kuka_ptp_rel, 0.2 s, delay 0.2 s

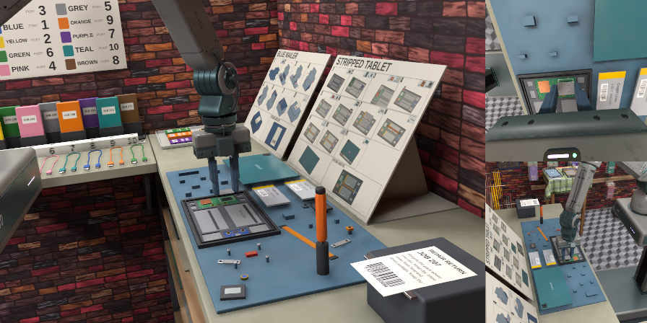R joints -8 49 18 105 -28 31 -49, 528 184 37, 0 0 -100, 100 6 0, 29. Torso joints 571. Base. Camera 406 -747 359, 17 95 -28, 98 -19 -8

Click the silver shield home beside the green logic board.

PTP_REL {A1 -0.40, A2 0.96, A3 -0.50, A4 -0.23, A5 -0.35, A6 -0.80, A7 0.33}
GRIP(26.9)
